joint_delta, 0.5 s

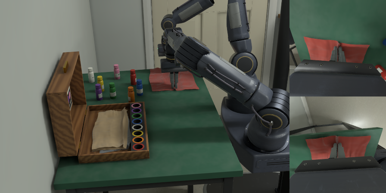R joints 7 6 -15 110 -20 58 -102, 358 -376 14, 0 0 -100, -100 0 0, 3. L joints -27 63 50 77 -53 83 -5, 360 -186 14, 0 0 -100, 100 1 0, 3. Torso joints 316. Base. Camera 508 1301 734, -1 -89 -46, -100 4 -6

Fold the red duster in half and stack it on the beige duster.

R492487506482501533502497 L493488505486512519494499 B500500500
